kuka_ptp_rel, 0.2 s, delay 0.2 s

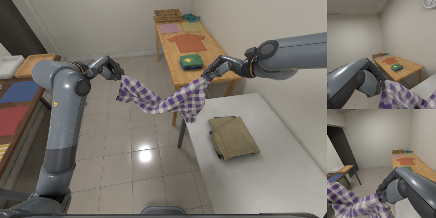R joints 134 83 -144 122 153 -4 15, 561 -162 1334, 0 71 -70, 100 1 1, 0, tips 14 42 124, 24 50 125, 6 53 126, -13 48 121. L joints 11 19 -3 132 30 -77 34, 566 167 1329, 26 -50 -83, -96 -3 -29, 0, tips 15 -44 121, 24 -57 125, 6 -52 123, -13 -50 121. Torso joints 935. Base. Head 0 52. Camera 128 0 1683, 62 0 -79, 0 -100 0

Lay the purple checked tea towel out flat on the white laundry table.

R: PTP_REL {A1 -1.25, A2 0.03, A3 1.08, A4 -0.67, A5 -0.15, A6 -0.39, A7 -0.05}
L: PTP_REL {A1 0.40, A2 -0.03, A3 -0.26, A4 -0.61, A5 -0.18, A6 0.13, A7 0.05}
L: GRIP(0.3)
SET_base({forward 0.0, left 0.0, turn_left -1.31})
